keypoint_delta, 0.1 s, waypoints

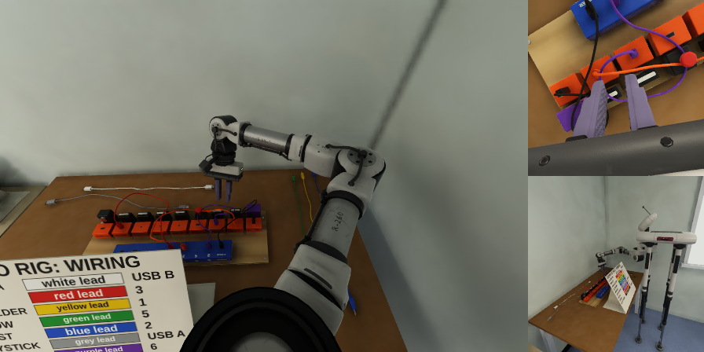R -132 522 407, -9 92 -38, -97 0 22, 21. Base. Camera 1479, 0 72 69, 100 0 0

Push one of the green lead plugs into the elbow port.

R523501518497498495498498495 B500500500
